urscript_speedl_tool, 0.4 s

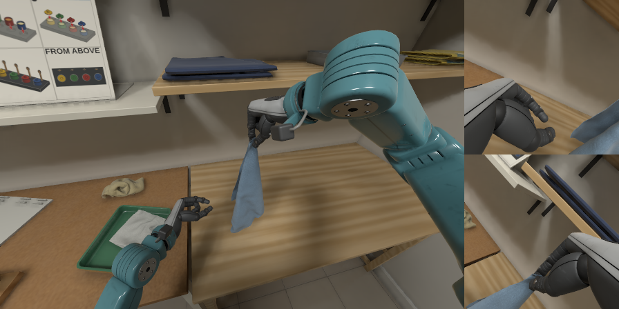R 54 203 313, -12 97 23, -45 -26 85, 0, tips 15 40 125, 16 53 126, 6 45 63. L -79 439 292, 86 31 41, 45 -7 -89, 3, tips 16 -34 123, 16 -61 124, 7 -44 73. Base. Head -12 38. Camera 634, 0 62 79, 100 0 0

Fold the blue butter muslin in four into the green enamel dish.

speedl(in_tool([0.000, 0.000, 0.000, 0.00, 0.00, 0.00]), a=5) # right
rq_move(255) # right
set_thumb([0.000, 0.000, 0.000]) # right
set_index([0.000, 0.000, 0.000]) # right
set_middle([0.000, 0.000, 0.000]) # right
speedl(in_tool([0.014, -0.013, 0.088, 0.07, 0.16, -0.24]), a=5) # left
rq_move(224) # left
set_thumb([-0.004, 0.028, 0.006]) # left
set_index([-0.006, -0.024, 0.006]) # left
set_middle([0.001, 0.000, 0.006]) # left
set_base([0.000, 0.000, 0.000])
set_head([0.00, 0.00])
